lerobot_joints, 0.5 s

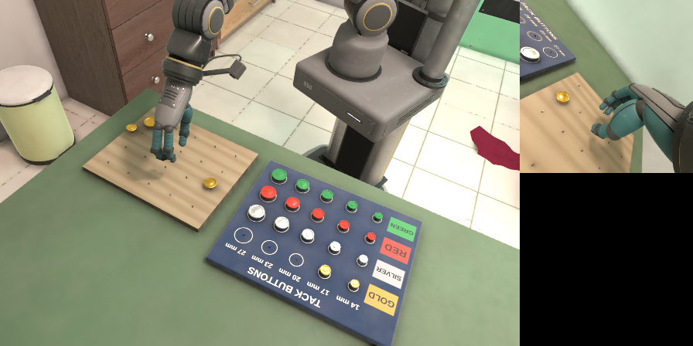R joints 35 44 52 79 -30 35 -7, 632 48 67, 3 2 -100, 92 40 4, 27, tips 13 19 104, 20 59 105, 5 59 105. Torso joints 449. Base. Camera 863 470 553, -48 -45 -75, -74 66 7
{"j1.pos": 34.7, "j2.pos": 44.5, "j3.pos": 52.1, "j4.pos": 78.8, "j5.pos": -30.4, "j6.pos": 34.6, "j7.pos": -7.2, "grip.pos": 34, "thumb_x.pos": 13.0, "thumb_y.pos": 19.3, "thumb_z.pos": 104.1, "index_x.pos": 19.8, "index_y.pos": 59.0, "index_z.pos": 105.4, "middle_x.pos": 5.2, "middle_y.pos": 59.3, "middle_z.pos": 105.0, "t1.pos": 449.1, "forward.pos": 0.0, "left.pos": 0.0, "turn_left.pos": 0.0}

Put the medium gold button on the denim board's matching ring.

{"j1.pos": 45.2, "j2.pos": 52.4, "j3.pos": 55.0, "j4.pos": 68.9, "j5.pos": -26.6, "j6.pos": 41.1, "j7.pos": -23.4, "grip.pos": 34, "thumb_x.pos": 12.6, "thumb_y.pos": 19.3, "thumb_z.pos": 104.2, "index_x.pos": 19.9, "index_y.pos": 58.7, "index_z.pos": 105.4, "middle_x.pos": 6.0, "middle_y.pos": 59.5, "middle_z.pos": 104.9, "t1.pos": 449.2, "forward.pos": -0.2, "left.pos": 0.1, "turn_left.pos": 0.0}
